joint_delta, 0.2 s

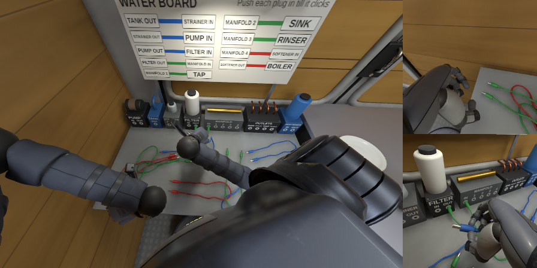R joints 5 15 -33 126 -32 -110 110, 448 -199 161, 49 9 -87, 18 -98 0, 2, tips 12 34 106, 18 57 108, 6 45 63, -10 43 56, -22 42 51. L joints 93 3 -133 131 70 -102 -125, 340 140 162, 50 0 -87, 0 -100 0, 14, tips 18 -26 106, 17 -67 107, 6 -44 75, -10 -40 66, -21 -39 60. Torso joints 800. Base. Head -32 54. Camera 112 -39 702, 50 -31 -81, -53 -85 0

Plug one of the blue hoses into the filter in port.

R435497535521466518512498t502511494i503486491m500500500r500500500l501500500 Lt500500500i500500500m500500500r500500500l500500500 B500500500 E500500
